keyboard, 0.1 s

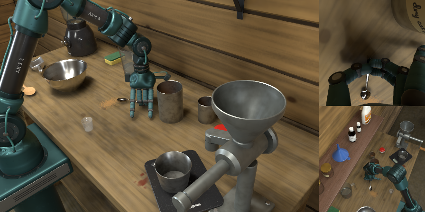R -106 656 964, -1 100 -7, -12 -7 -99, 0, tips 0 -8 127, 35 94 136, 12 3 129, -12 3 130, -35 98 133. Camera 663, -4 57 82, 100 7 0

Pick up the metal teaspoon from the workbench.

> a1 r4 i1 thumb 0 0 1 middle 0 1 1 ring 0 2 2 little 0 3 -2
